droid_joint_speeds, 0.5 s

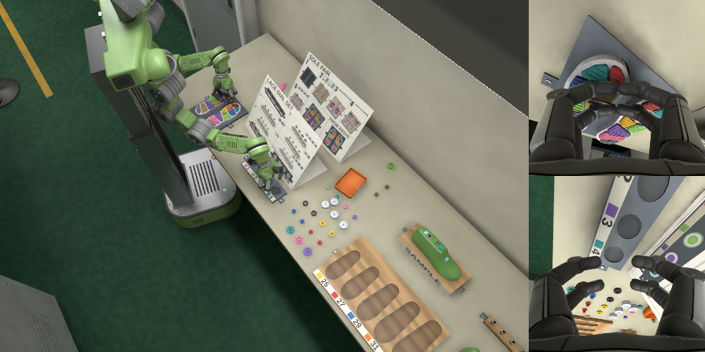R joints 49 -18 65 69 48 -131 -45, 368 -524 68, 14 -15 -98, 72 70 0, 37, tips 18 -26 131, 18 26 131, -18 26 131, -18 -26 130. L joints -29 -45 66 89 135 143 -59, 294 23 26, -10 -15 -98, 81 -59 1, 0, tips 18 7 125, 18 -7 124, -18 -7 129, -18 7 129. Torso joints 726. Base. Camera 205 -1303 1593, 8 47 -88, 95 -30 -8

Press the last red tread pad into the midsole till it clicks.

[0.00, -0.01, 0.01, 0.00, 0.00, -0.01, 0.00, 0.71, 0.000, 0.000, 0.000, 0.000, 0.000, 0.000, 0.000, 0.000, 0.000, 0.000, 0.000, 0.000, 0.00, -0.04, 0.08, 0.00, -0.05, 0.07, -0.05, 0.90, 0.000, 0.017, 0.002, 0.000, -0.017, 0.002, 0.000, -0.018, 0.002, 0.000, 0.018, 0.002, -0.001, 0.000, 0.000, 0.000]
